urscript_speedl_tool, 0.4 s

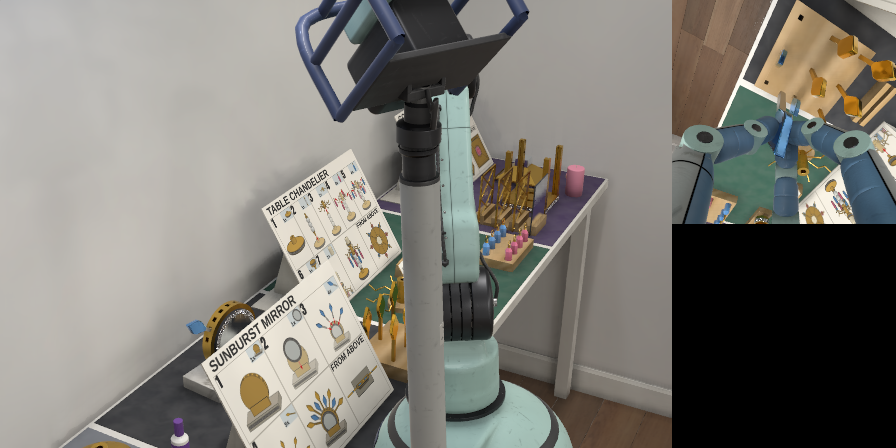R 187 913 1732, 2 100 4, -86 0 50, 2, tips 0 -13 145, 5 5 145, -5 5 144. Base. Camera 1153, 0 43 90, 100 1 0

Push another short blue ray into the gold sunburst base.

speedl(in_tool([0.110, 0.092, -0.184, 0.02, -0.11, 0.03]), a=5)
rq_move(201)
set_thumb([0.000, 0.000, 0.000])
set_index([0.000, 0.000, 0.000])
set_middle([0.000, 0.000, 0.000])
set_base([0.000, 0.000, 0.000])
